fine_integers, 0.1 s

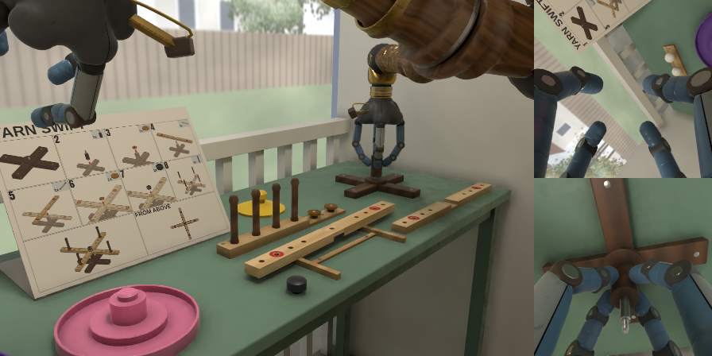R 555 -578 84, 0 0 -100, 48 -88 0, 26, tips 0 -21 179, 23 0 179, 0 24 179, -22 0 178. L 504 419 357, 81 0 -58, -57 -14 -81, 70, tips 0 45 179, 45 0 179, 0 -45 179, -45 0 179. Base. Camera -20 666 382, 60 -76 -25, -79 -62 0
55487,-57767,8391,-30415,-7818,-26,2573,0,-2102,17886,2336,31,17863,-7,2432,17893,-2225,21,17818,50371,41949,35678,-17833,15449,-9187,6954,0,4459,17889,4471,1,17914,0,-4455,17883,-4455,3,17886,0,0,0

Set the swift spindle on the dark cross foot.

55471,-57676,7933,-30434,-7828,-47,1097,0,-821,17200,553,13,16960,46,581,16971,-621,-68,17011,50344,41959,35687,-17833,15445,-9192,6978,0,4507,17950,4448,1,17924,0,-4493,17925,-4492,2,17927,4,7,1
